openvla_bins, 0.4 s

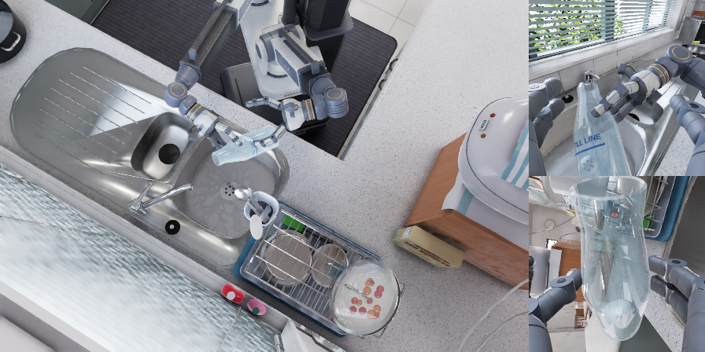R -99 -93 1233, 74 66 12, -39 28 88, 62, tips 0 -41 145, 12 36 147, -12 40 146. L -29 -156 1134, -96 22 16, -18 -96 21, 109, tips 0 64 146, 12 -62 147, -12 -62 147. Camera 1545, 0 -22 -98

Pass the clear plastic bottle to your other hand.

124 117 105 97 81 129 97 128 128 128 128 128 128 128 128 128 128 128 128 128 128 128 221 128 128 128 128 128 128 128 128 128
